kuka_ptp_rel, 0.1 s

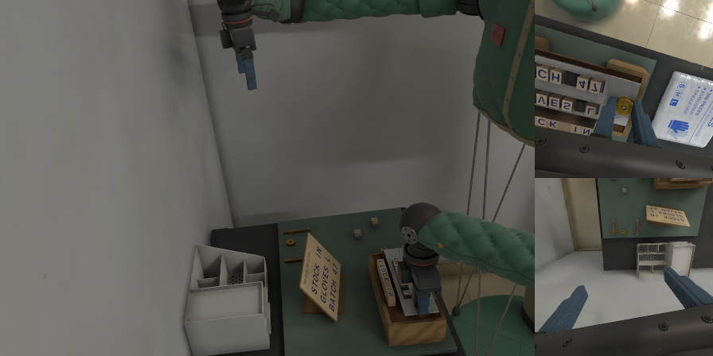R joints 85 38 -67 106 -89 110 -113, 746 -129 528, 0 0 -100, 0 100 0, 110. L joints 38 65 -68 129 58 -82 53, 511 297 108, 0 -1 -100, 16 99 -1, 22. Torso joints 787. Camera 904 1076 961, -12 -85 -51, -97 21 -13

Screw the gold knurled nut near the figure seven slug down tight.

L: PTP_REL {A1 1.03, A2 0.13, A3 -1.18, A4 -0.02, A5 0.21, A6 0.33, A7 -12.22}
L: GRIP(13.2)
